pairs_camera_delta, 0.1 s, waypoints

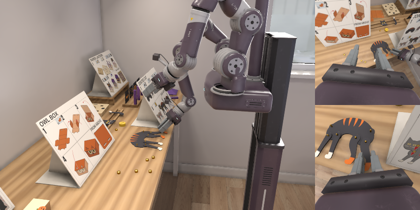R 19 133 1589, -70 71 9, -22 -33 92, 23. L -28 -57 1199, -59 47 65, 61 -26 75, 50. Base. Camera 1478, 0 -94 -33

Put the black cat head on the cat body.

R: position x=-1 y=-12 z=-4 | L: position x=+0 y=+0 z=+0 rotation rx=-0.2 ry=+0.3 rz=-0.5 | base forward=+0 left=+0 turn_left=+0.0
